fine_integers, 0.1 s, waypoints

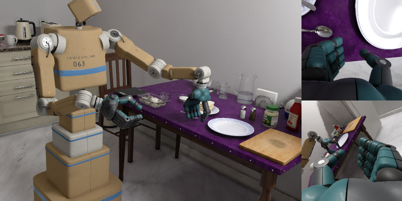R 655 -47 178, 56 79 -25, 47 -55 -69, 44, tips 0 -36 180, 43 33 183, 14 33 183, -14 33 183, -43 33 183. L 666 435 63, 0 0 -100, 99 -11 0, 52, tips 0 40 181, 43 -38 184, 14 -38 184, -14 -38 184, -43 -38 184. Camera 1826 -1061 765, -69 65 -32, 67 74 6
65473,-4678,17751,-19353,-1566,-9664,4363,0,-3638,18046,4273,3304,18314,1424,3304,18314,-1424,3304,18314,-4273,3304,18314,66557,43511,6313,-23397,-20947,-69,5224,0,3985,18088,4273,-3819,18361,1424,-3818,18361,-1424,-3818,18361,-4273,-3820,18361

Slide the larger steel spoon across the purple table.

65530,-4769,17812,-19413,-1479,-9549,4384,0,-3706,18101,4273,3342,18322,1424,3342,18322,-1424,3342,18322,-4273,3342,18322,65106,44292,7113,-26083,-17183,-309,6256,0,4495,18049,4273,-4263,18336,1424,-4274,18327,-1424,-4274,18327,-4273,-4263,18336
